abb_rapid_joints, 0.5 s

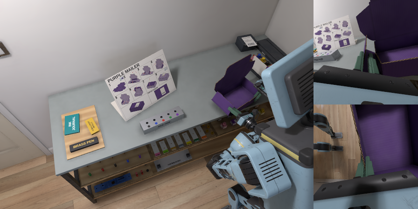R joints 90 45 -64 102 82 -82 -52, 509 -178 39, -1 33 -94, 98 21 6, 3. L joints 53 8 -71 112 -62 -95 42, 480 32 88, 96 26 -8, 19 -86 -47, 13. Torso joints 356. Base. Camera -79 693 1184, 56 -19 -81, -37 -93 -4
T_ROB_R: MoveAbsJ [89.8,45.0,-64.4,102.2,82.4,-82.3,-51.8], vmax, fine, tool0;
T_ROB_R: g_MoveTo 2.5;
T_ROB_L: MoveAbsJ [53.5,7.7,-71.4,111.7,-61.6,-95.3,42.3], vmax, fine, tool0;
T_ROB_L: g_MoveTo 13.1;
Set_torso [355.9];
Set_base [0.0,0.0,0.0];

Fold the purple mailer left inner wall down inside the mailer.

T_ROB_R: MoveAbsJ [89.5,44.8,-64.7,101.9,82.0,-82.0,-51.7], vmax, fine, tool0;
T_ROB_R: g_MoveTo 0.4;
T_ROB_L: MoveAbsJ [53.2,7.8,-71.4,112.1,-62.0,-95.3,42.8], vmax, fine, tool0;
T_ROB_L: g_MoveTo 30.7;
Set_base [-0.1,0.2,0.0];
